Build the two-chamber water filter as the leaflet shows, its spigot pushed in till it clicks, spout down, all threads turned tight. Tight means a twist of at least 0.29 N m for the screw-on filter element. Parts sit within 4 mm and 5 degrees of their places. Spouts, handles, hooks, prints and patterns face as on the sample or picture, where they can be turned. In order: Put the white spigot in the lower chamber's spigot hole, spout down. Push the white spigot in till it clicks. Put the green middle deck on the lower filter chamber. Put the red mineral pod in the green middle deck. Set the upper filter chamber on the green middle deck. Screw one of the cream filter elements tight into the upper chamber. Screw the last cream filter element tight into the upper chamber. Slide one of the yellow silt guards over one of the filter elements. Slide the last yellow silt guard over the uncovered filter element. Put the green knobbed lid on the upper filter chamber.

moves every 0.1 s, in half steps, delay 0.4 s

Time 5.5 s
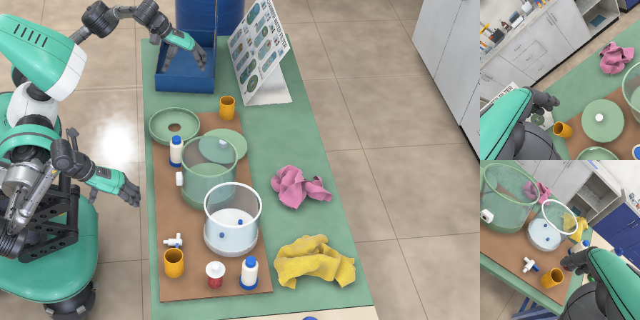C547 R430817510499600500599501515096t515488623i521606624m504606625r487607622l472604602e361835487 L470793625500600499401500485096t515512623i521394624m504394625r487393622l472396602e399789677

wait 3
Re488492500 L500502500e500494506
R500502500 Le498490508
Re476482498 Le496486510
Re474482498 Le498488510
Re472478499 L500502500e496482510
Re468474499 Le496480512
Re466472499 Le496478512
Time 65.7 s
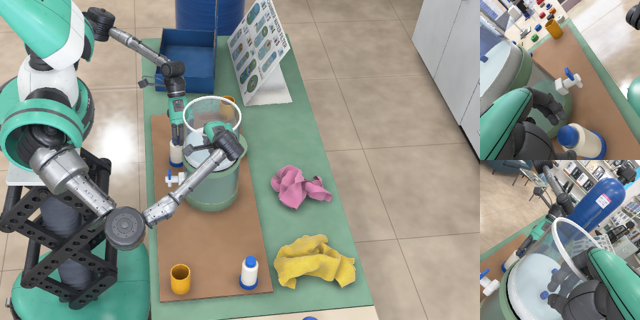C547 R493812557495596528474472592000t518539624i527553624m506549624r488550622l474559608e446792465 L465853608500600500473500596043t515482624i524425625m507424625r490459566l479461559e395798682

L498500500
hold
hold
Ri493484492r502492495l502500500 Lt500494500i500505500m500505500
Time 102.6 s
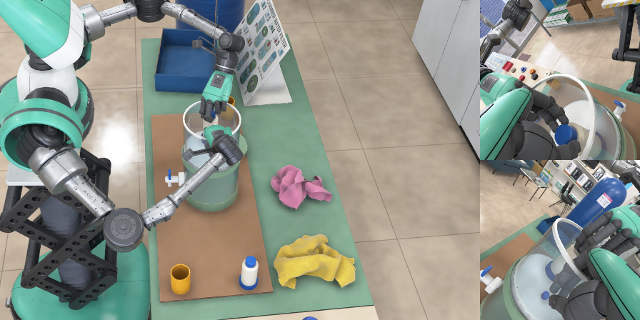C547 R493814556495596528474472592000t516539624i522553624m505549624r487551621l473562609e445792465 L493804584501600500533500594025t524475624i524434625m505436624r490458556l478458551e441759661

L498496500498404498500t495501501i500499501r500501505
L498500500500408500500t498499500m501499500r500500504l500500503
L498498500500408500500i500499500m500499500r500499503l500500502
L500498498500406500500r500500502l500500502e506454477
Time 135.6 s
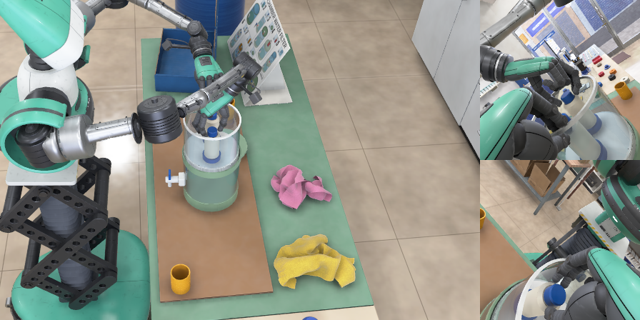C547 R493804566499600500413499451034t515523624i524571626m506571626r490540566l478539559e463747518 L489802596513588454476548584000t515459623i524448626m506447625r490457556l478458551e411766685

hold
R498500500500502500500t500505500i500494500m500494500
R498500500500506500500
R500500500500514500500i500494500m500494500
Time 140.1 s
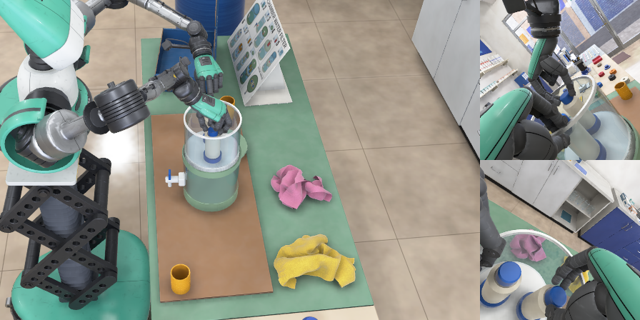C547 R494804566500600500599500517030t515524624i523569626m506569626r490543556l478541551e447720487 L489802596513588454476548584000t515459624i524448626m506447625r490457556l478458551e411766685

R504502499500416500500r501498503l501498503e525606445
R503504494498418500500r501498503l501499503e531624460
R503504494498412500500r500499503e533624483
R501504494498402500500l501500501
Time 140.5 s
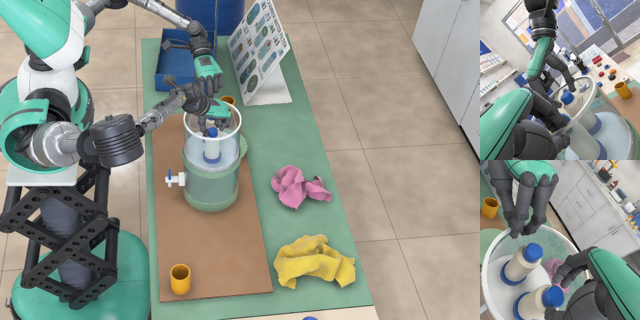C547 R493804566500600500566500575034t515522624i523571626m506571626r490541561l478540556e447731472 L489802596513588454476548584000t515460624i524448626m506447625r490457556l478458551e411766685

R500504498500392500500r500501501
R498504502500386500500r500501501l500500501
R498504502500386500500r500501501
R500504502498386500500e541514598
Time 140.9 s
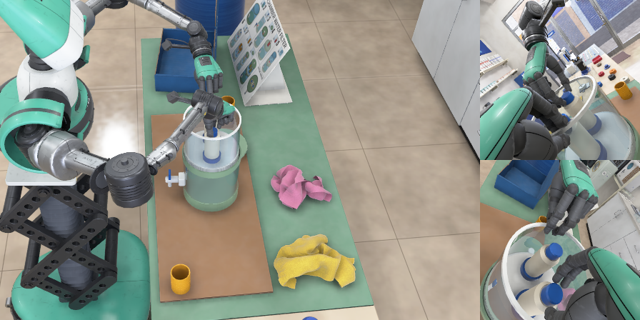C547 R494804566500600499510501600034t515522624i523571626m506571626r490539564l479539559e454754468 L489802596513588454476548584000t515460624i524448626m506447625r490457556l478458551e411766685

R498502502498384500500r500500501
R498500502498384500500e528486616 L500500500498502500500
R498500502498384498500
R498498502496386497500
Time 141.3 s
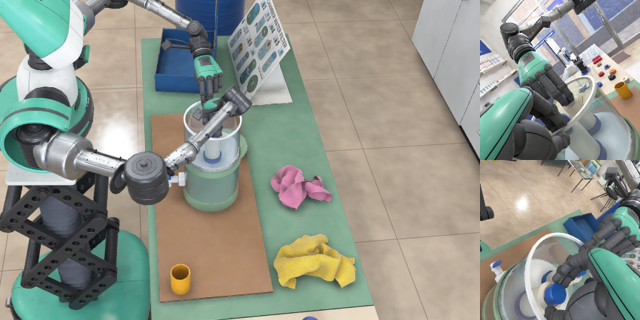C547 R494804566500600501437499577033t515523624i523571626m506571626r490540565l478539560e462761483 L489802596513588454476548584000t515460624i524448626m506447625r490457556l478458551e411766685

R495500503496386497500e498464597
R497496504497390495500e488424587 Le498506502
R502494500497408495500e480418570
R502494498498448498500
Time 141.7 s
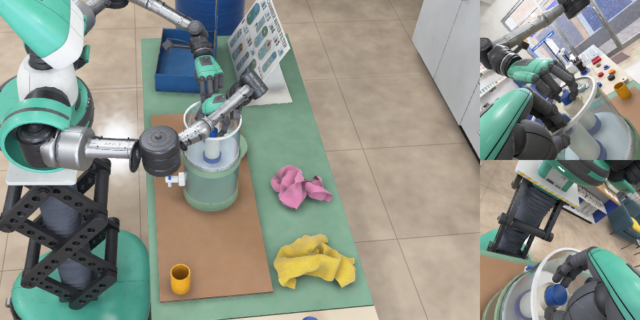C547 R494805566499600502400499508034t515522624i523571626m506571626r490540566l478539560e466760505 L489802596513588454476548585000t515460624i524448626m506447625r490457556l478458551e411766685

hold
hold
hold
hold
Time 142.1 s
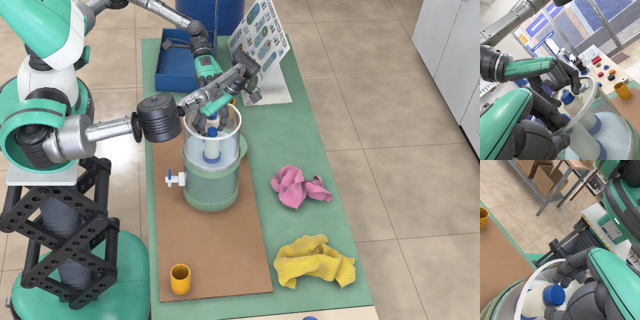C547 R493804566500600500413500450034t515522624i523571626m506571626r490540566l478539560e463747518 L489802596513588454476548585000t515459624i524448626m506447625r490457556l478458551e411767685

hold
Rt500504501i500495500m500495500
R500500500500504500500m500494500
R500500500500514500500t500505500i500494500m500494500
R500500500500530500500t500506500i500495500m500495500
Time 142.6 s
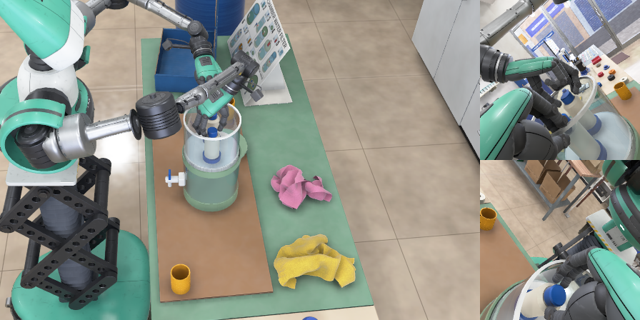C547 R494804566500600500414500450034t515522624i523571626m506571626r490540566l478539560e463748518 L489802596513588454476548585000t515459624i524448626m506447625r490457556l478458551e411767685

R500500500500562500500t501516496i499493498m500493497r500500499l501500499e505500472
R502500500500594500500t504531488i498486495m499486493r500500497l501500497
R502500498502610500500t505536484i498483493m499483491
R503500496502614500500t505531487i498484494m499484493r500500497l501500497
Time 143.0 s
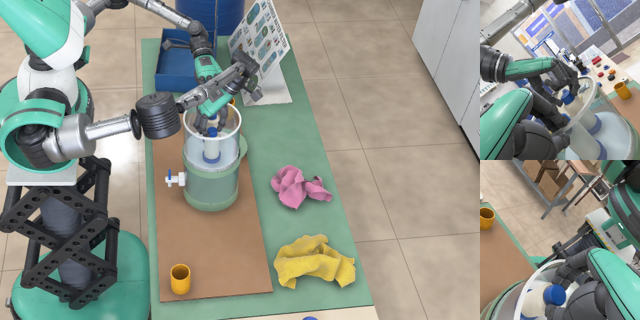C547 R493804566500600500411500455025t515526625i523566626m506566626r490540566l478539560e463748517 L489802596513588454476548585000t515460624i524448626m506447625r490457556l478458551e411767685

R501498496502614500500t505530488r500500497l501500497e492514385
R502498498502614500500t505529488i497485495m500485493r500500497 L498500500
R502496500504614501500t505528489i498486495m500486494r500500497l500500498e469492390
R502496500502614500500t504526490i498487495r500500497l500500498
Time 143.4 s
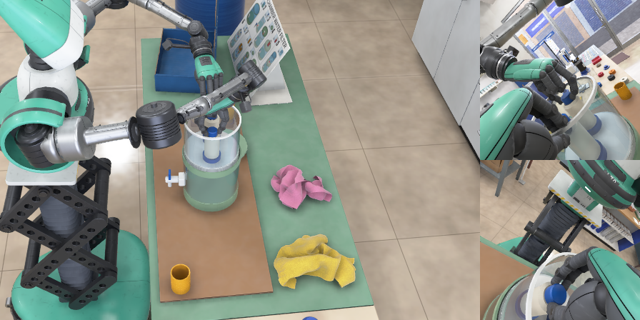C547 R494805566500600500401500517021t514529624i524565625m506566625r490540563l479539557e464748502 L489802596513588454476548584000t515460624i524448626m506447625r490457556l478458551e411766685

R502496500502614500500t504525491i498487496m500487495l500501498e451454415
R500496500502614498500r500501498l500501498
R500494500504606499500m500487494e448424461
R497494504504598499500t504524491l500501499
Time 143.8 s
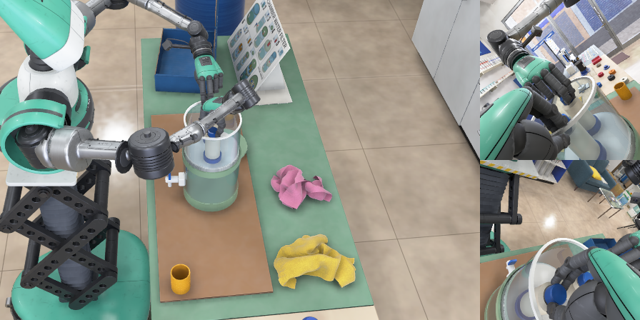C547 R494805566500600499443500582021t515529624i524565625m506566625r491540560l479539554e459747481 L489802596513588454476548585000t515460624i524448626m506447625r490457556l478458551e411766685

R499494506502586498500r499501499
R497492506502570500500
R497494506502558500500t505526491r499501499l500501499e454396573
R497494506502552500500t505527490i497486495m499486494r500502499e451402591
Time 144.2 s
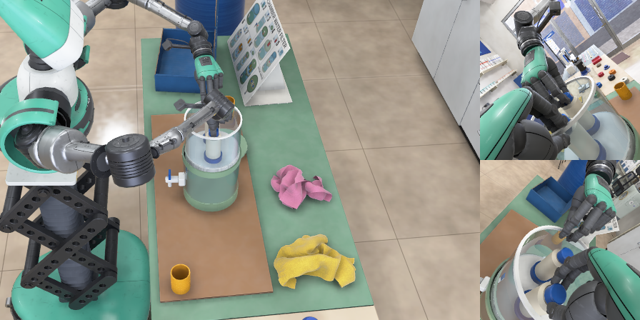C547 R494805566499600500516500599021t515529624i524565625m507566625r491540557l479540552e449733473 L489802596513588454476548584000t515459623i524448626m506447625r490457556l478458551e411767685

R499494504500554500500e456426582
R499496504500556500500e470456562 Lt504465481i494520489m499520487
R499496504500560500500e480472547
R499496504502560500500t506528489e492486537
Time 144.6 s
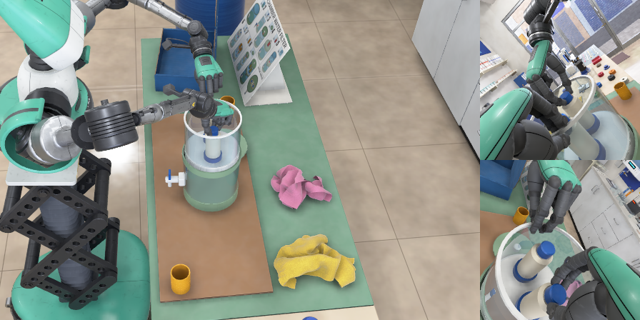C547 R493805566499600500560501580021t514529624i524565625m507566625r490541556l478541551e440713486 L489802596513588454476548584000t515460624i524448626m506447625r490457556l478458551e411766685

R501496504502574500500e512504526 Li494519490
R501498504502594500500e537524522
R501496504500610500500e554540529
R502498502500614500500e562552541 Li495521489
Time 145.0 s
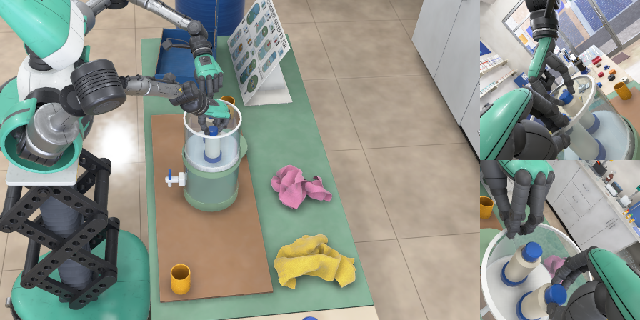C547 R493805566499600500587501550021t514529624i523565625m506565625r490543556l478542551e435706496 L489802596513588454476548584000t515460624i525448625m506447625r490457556l478458551e411766685

R500498502500588502500e551548537
R498498502500546502500
Ri498485495m500485494
R498498502500502500500 Li494520490
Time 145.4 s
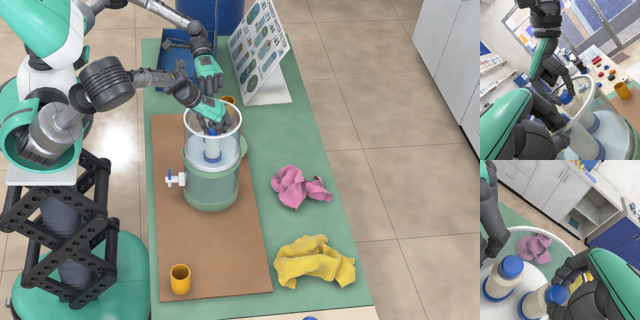C547 R494805566500600500599500487021t514529624i523565625m506566625r490543556l478542551e444713501 L489802596513588454476548584000t514459623i522448625m506447625r490457556l478458551e411767685

hold
Rt506528489
Rt504520494i499489497m499490496
R498498502500498502500t501506499i500497499m500497499e508508491
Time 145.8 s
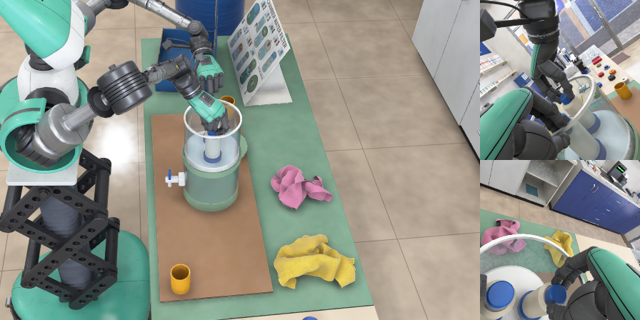C547 R494805566500600500591500459021t515529624i523565625m506565625r490543556l478542551e447716504 L489802596513588454476548584000t515460624i524448625m506447625r490457556l478458551e411766685

R498498502500494502500t500499500i500501500m500501500e511514482
R500498502500484500500t500499500i499502500e513520472
R500498502500468500500t500499500i499502500m500502500
R500498500500436500500t500498500i500502500m500502500
R500498498498406500500t500495500i500504500m500504500r500499502l500499501e491516407
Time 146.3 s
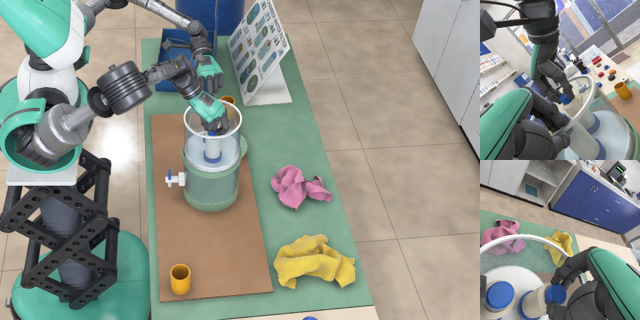C547 R494805566500600500591500459023t515528624i524565625m506566625r490543556l478542551e448717503 L489802596513588454476548584000t515460624i524448625m506447625r490457556l478458551e411766685

R501500496498390498500i500503500r500499504l500499504
R501500496498388498500m500501500l500499503e488536403
R501500496500398498500t501500500r500499506l501499505
R502500498500408498500l500500503
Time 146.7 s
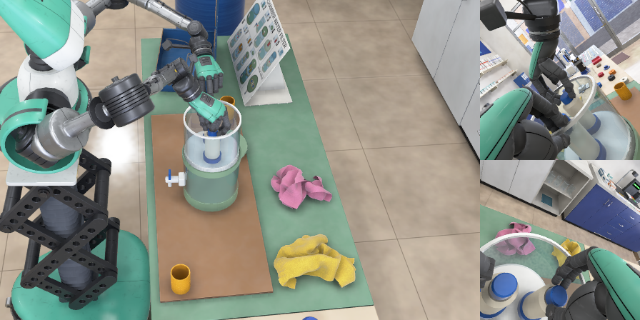C547 R494805566499600500599501490028t515525625i523568625m506569625r490543556l478542551e448721490 L489802596513588454476548584000t515459623i524448626m506447625r490457556l478458551e411767685

R502500498500414498500t500501500r500499505l500500503e509572443
R502502498498416498500r500500502e522600451
R503504494498418500500r500500502l500500502e528616464
R503506494498410502500e535624485
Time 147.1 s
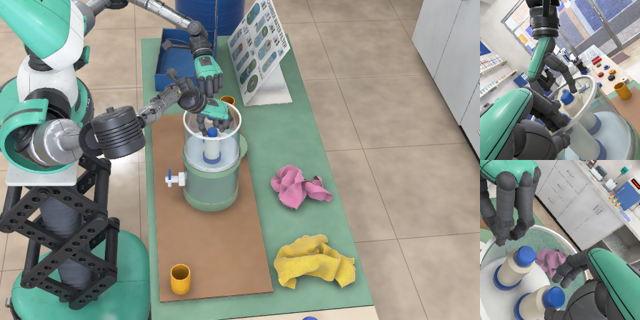C547 R493805566500600500580500560034t515522624i523571625m506571625r490541562l478540556e447729474 L489802596513588454476548585000t515459623i524448625m506447625r490457556l478458551e411767685

R501504496500400502500
R500504498500392502500l501499501
R500500502500388500500
R498504502500386500500t500498500
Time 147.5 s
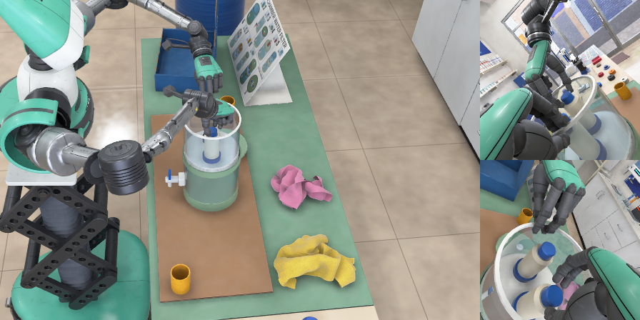C547 R494804566500600499533501594033t515522624i523571625m506571625r490541565l478540558e452750467 L489802596513588454476548585000t515459623i524448625m506447625r490457556l478458551e411766685

R498504502500384500500
R498502502498384498500t500498500e533500607
R498500502498384498500e526484614
R498498502498386498500
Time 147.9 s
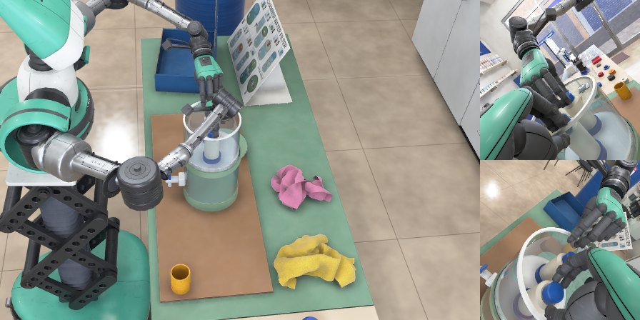C547 R494804566500600500460500592032t515524624i523571625m506571625r490540566l479539560e460761479 L489802596513588454476548585000t515459623i524448626m506447625r490457556l478458551e411766685

R498500502498386498500e509482607
R497500504497386495500t500501500e498454597
R499496504497388495500e486420587
R500496500497412495500e481424564
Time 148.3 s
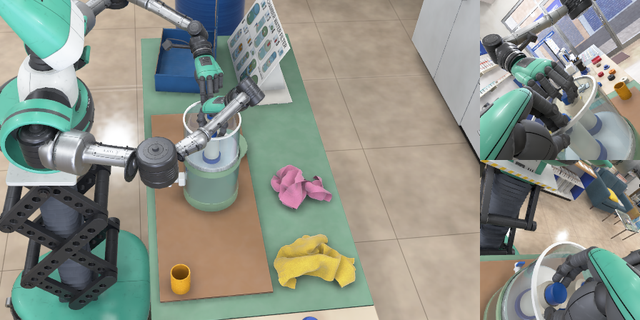C547 R494805566499600501406499535034t515522624i523571625m506571625r490540566l479539560e465761500 L489802596513588454476548585000t515459623i524448625m506447625r490457556l478458551e411766685

R502494498498454498500
R500500498498486500500
R502498498
hold
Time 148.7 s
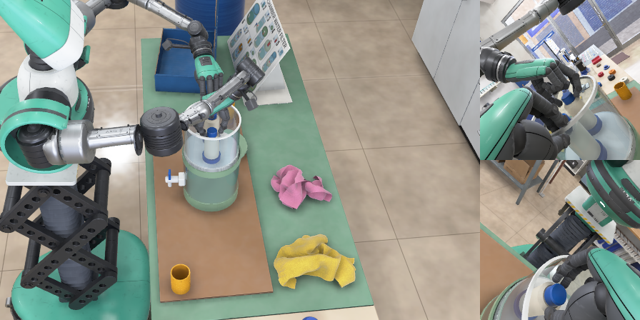C547 R493805566499600501408500460033t515523624i523571625m506571625r490540566l479539560e464749517 L489802596513588454476548585000t515459623i524448625m506447625r490457556l478458551e411766685

Rt500503500i500497500m500497500
R498500500500502500500t500505500i500495500m500495500
R500500500500506500500t500505500i500495500m500495500
R500500500500514500500t500504500i500495500m500495500
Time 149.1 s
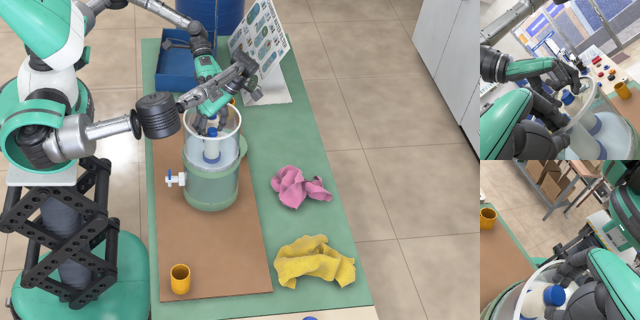C547 R494805566499600500414499449033t515523624i523571625m506571625r490540566l479539560e463748518 L489802596513588454476548585000t515459623i524448626m506447625r490457556l478458551e411767685

R500500500500528500500t500507498i500497499m500496498
R500500500500562500500t502523493i499489497m499489495r500500498l500500498e503498468 Le500500500
R502500500500592500500t505537484i498483493m499482491r500500497
R502500498502610500500t506540481i497481492m499480490l501500497e503492421
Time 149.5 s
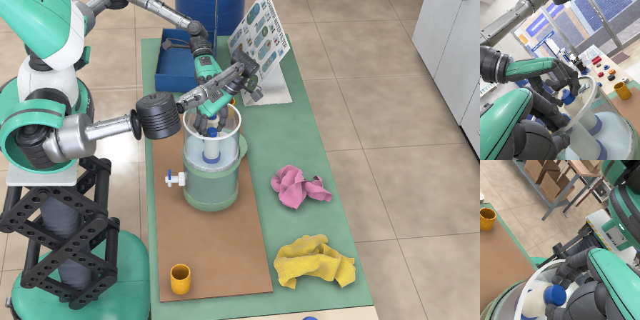C547 R494805566500600500412499452025t515526625i523566626m506567626r490540566l479539560e463748518 L489802596513588454476548585000t515459623i524448626m506447625r490457556l478458551e411767685

R500500498502614500500t506540481i497480492m499478490r500500497e499504396
R500498498502614500500t506538482r500500497l501501498e493516383
R502498498502614500500t506537482i497481493m499479491l500500498
R502498498502614500500t505535484i496482494m500481492r500500497l500500498e468492387 Lt505465481i493521488
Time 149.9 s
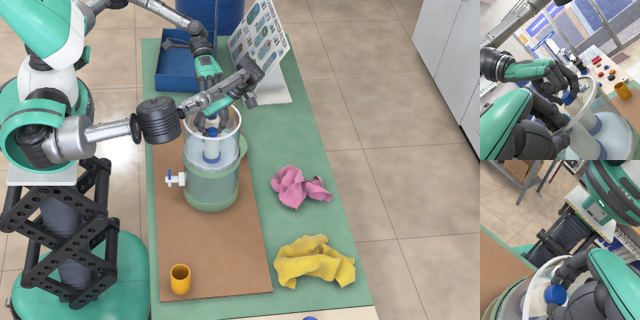C547 R494805566500600499400500497021t514529624i524564625m506566625r490540564l479539558e464748508 L489802596513588454476548584000t515459623i524448625m506447625r490457556l478458551e411766685

R502496500502614500500t505532487i497484495m500482493l500500498
R502496500502614500500t505529488i497484495m500483493r500500497l500501498e453460415
R502496500502612498500t508527490i497487496m499484494l500501498e450444435
R502494502502606498500t511523492i497490496m500486494r499501498l500501498e449422463
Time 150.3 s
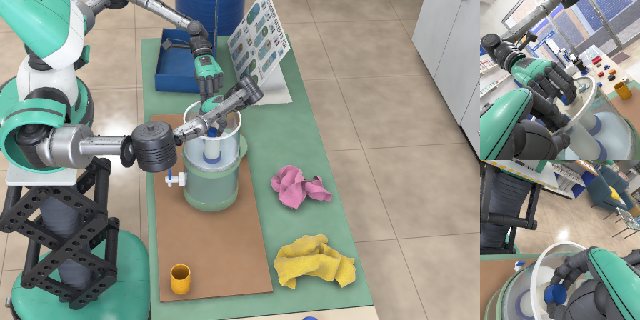C547 R494805566500600499428501569020t515530624i525564625m505566625r490540561l479540555e461749486 L489802596513588454476548584000t515459623i524448626m506447625r490457556l478458551e411766685

R503492505502600498500t514520494i497492497m500487495
R504494503502574498500t516518495i498494498m499489496l500501499
R504494501502538498500t518517496m498487495r500501499
Ri498496499m498486494
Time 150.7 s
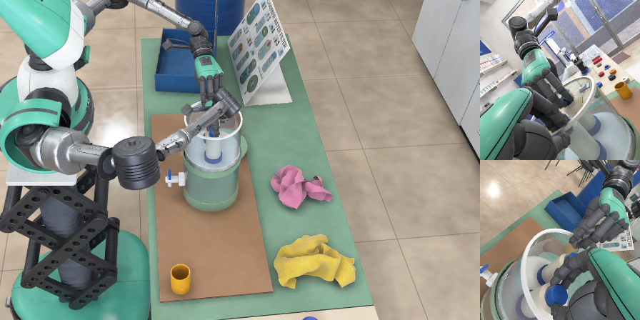C547 R493805566499600499497501600020t507530623i524563625m506567626r491540558l479541552e452739473 L489802596513588454476548584000t515459624i525448625m506447625r490457556l478458551e411766685

Rt517519494i497493498m499489495r500502499
Rt513522493i497490497m500494498
Rt508516496i498492498m500497499
R502498502498504498500t502505499i500498499m500499499r500499500
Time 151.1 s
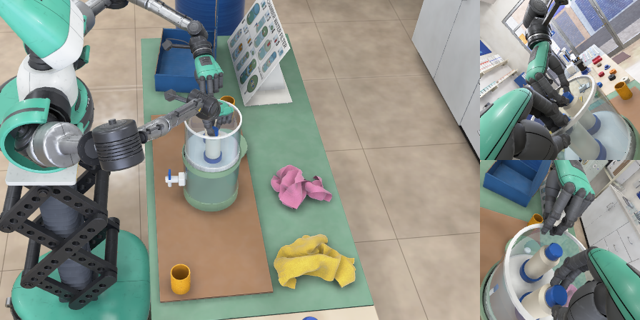C547 R493805566499600501537500593021t509528624i524564625m506565625r490541556l478542551e447729474 L489802596513588454476548584000t515460624i525448625m506447625r490457556l478458551e411766685

R502498500498508500500t500499500i501500500m500501500
R502498500498516500500t500499500i500501500m500502500e495486507
R500498500500526500500t500499500i500502500m500502500e490480509
R500498502500540500500t501499500i500503500m500503500e487468518
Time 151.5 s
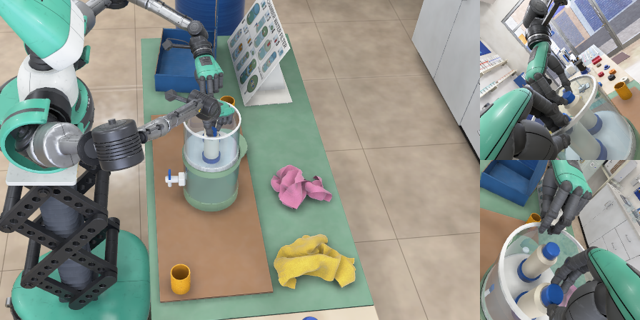C547 R493805566499600501538500593021t513527625i524565625m506562624r490543556l478542551e447728474 L489802596513588454476548584000t515460624i525448625m506447625r490457556l478458551e411766685

R498498502500544500500t502495500i500506500m500507501r500499502l500499501e485460528
R497502504497534495500t503490499i500511500m500513501r500499504l500499504e489466529
R495508505491522492500t503488499i500511500m500513501r500499503l500499503
R493516505486518488500t502493500r500499506l501499505e500478538
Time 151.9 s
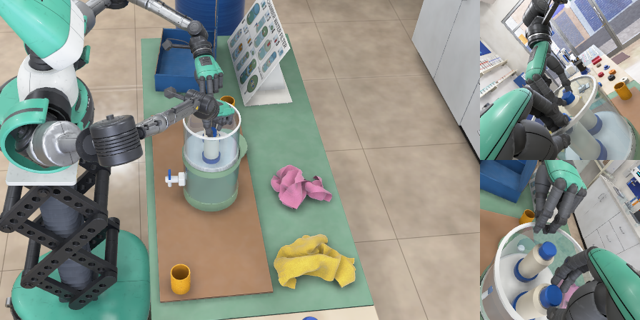C547 R494805566500600500550500586026t511524625i524566625m506564624r490542556l478542551e445725476 L489802596513588454476548584000t515460624i525448625m506447625r490457556l478458551e411766685

R493520505480518485500t501498500m500504500l500500503e505484541
R493522505479520482500t500501500r500500504l500500503e513496543
R493520505481520481500r500500502e518502539
R495516505486516486500r500500502e518508529
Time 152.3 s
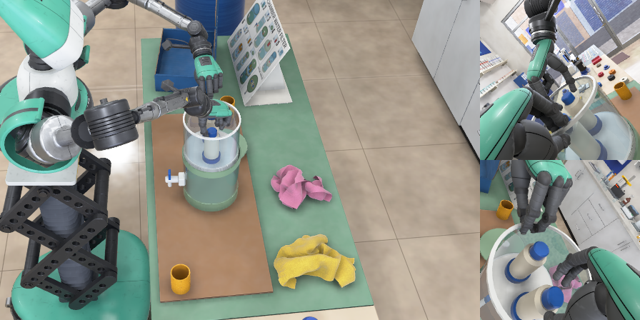C547 R493806566503600496568501573049t515513624i524578625m506577625r490541560l478540554e443718482 L489802596513588454476548584000t515460624i525448625m506447625r490457556l478458551e411766685

R497508504491512490500l501500501e513508518
hold
R498500500498502498500
Rl500499501
